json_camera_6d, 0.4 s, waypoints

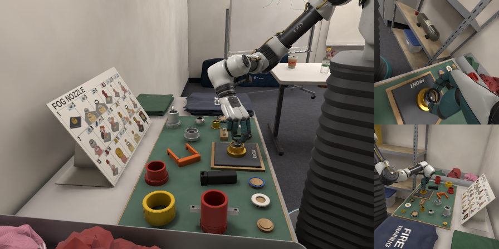R 171 40 857, 2 91 41, 40 37 -84, 35, tips 15 21 124, 24 71 125, 6 71 125, -10 41 64, -21 39 58. Base. Camera 490, -2 -91 -42
{"arm": {"position": [0.171, 0.040, 0.857], "rotation": [0.918, -0.176, 0.356, 0.397, 0.372, -0.839], "gripper": 0.035, "thumb": [0.015, 0.021, 0.124], "index": [0.024, 0.071, 0.125], "middle": [0.006, 0.071, 0.125], "ring": [-0.010, 0.041, 0.064], "little": [-0.021, 0.039, 0.058]}, "base": [0.000, 0.000, 0.000]}

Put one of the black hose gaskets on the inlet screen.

{"arm": {"position": [0.169, 0.054, 0.863], "rotation": [0.918, -0.177, 0.355, 0.396, 0.372, -0.839], "gripper": 0.034, "thumb": [0.015, 0.022, 0.123], "index": [0.023, 0.071, 0.125], "middle": [0.006, 0.070, 0.125], "ring": [-0.010, 0.041, 0.063], "little": [-0.021, 0.039, 0.058]}, "base": [0.000, 0.000, 0.000]}
